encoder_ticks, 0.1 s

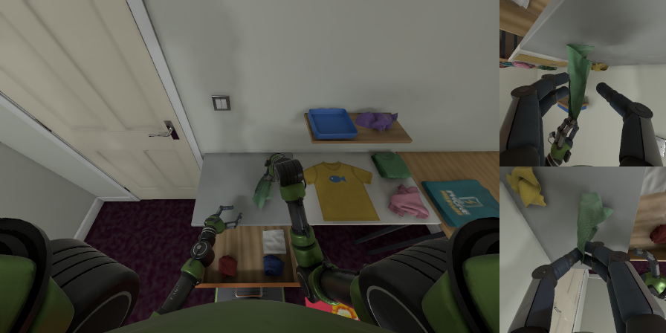R joints -18 0 131 -9 -78 -157, 503 -83 1066, 22 19 -96, -98 7 -21, 0, tips 0 -7 146, 12 4 147, -12 3 147. L joints -23 -38 113 -75 -18 -26, 384 72 913, 62 -67 -41, 73 68 0, 40, tips 0 29 145, 12 -28 146, -12 -28 147. Torso joints 705. Base. Head 0 55. Camera 104 0 1700, 57 0 -82, 0 -100 0
1840,2044,3537,1944,1161,265,0,0,-7,146,12,4,147,-12,3,147,1791,1620,3335,1194,1848,1754,40,0,29,145,12,-28,146,-12,-28,147,705,0,0,2048,2047,2673

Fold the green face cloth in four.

1840,2044,3537,1944,1160,265,0,0,6,140,12,-7,142,-12,-7,142,1787,1624,3332,1194,1844,1755,42,0,33,145,12,-31,146,-12,-31,147,705,0,0,2048,2047,2673
